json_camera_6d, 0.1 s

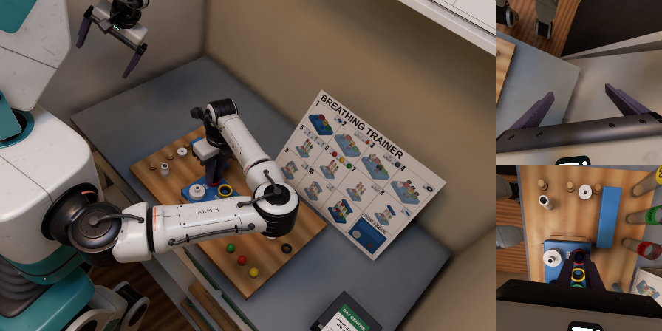R -99 31 1124, -14 60 79, 77 -43 47, 23. L -400 -297 1078, -55 39 74, -79 -52 -32, 128. Base. Camera 993, 14 -60 -78
{"right": {"position": [-0.099, 0.031, 1.124], "rotation": [-0.623, -0.670, 0.403, 0.769, -0.434, 0.469], "gripper": 0.023}, "left": {"position": [-0.400, -0.297, 1.078], "rotation": [-0.263, 0.761, -0.594, -0.792, -0.522, -0.318], "gripper": 0.128}, "base": [0.000, 0.000, 0.000]}

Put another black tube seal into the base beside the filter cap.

{"right": {"position": [-0.099, 0.032, 1.125], "rotation": [-0.624, -0.668, 0.405, 0.768, -0.429, 0.474], "gripper": 0.039}, "left": {"position": [-0.400, -0.297, 1.078], "rotation": [-0.263, 0.761, -0.594, -0.792, -0.522, -0.318], "gripper": 0.128}, "base": [0.000, 0.000, 0.000]}
